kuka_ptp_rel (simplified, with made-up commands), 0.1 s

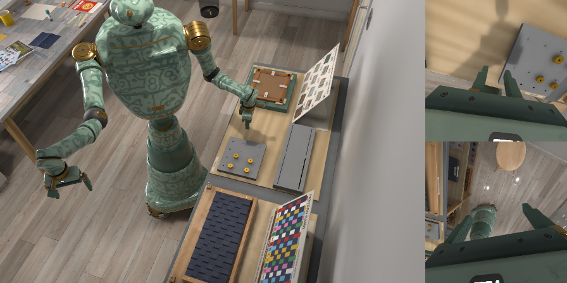R joints 75 -4 38 55 68 159 79, 576 -360 402, 0 1 -100, 0 -100 -1, 110. L joints -17 9 32 118 68 -134 88, 216 427 117, 0 0 -100, 88 -47 0, 35. Torso joints 489. Base. Camera 1355 40 1510, -61 10 -79, 24 97 -6

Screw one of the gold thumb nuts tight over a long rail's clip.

L: PTP_REL {A1 3.75, A2 -2.97, A3 -1.37, A4 -0.99, A5 -3.36, A6 -1.95, A7 8.25}
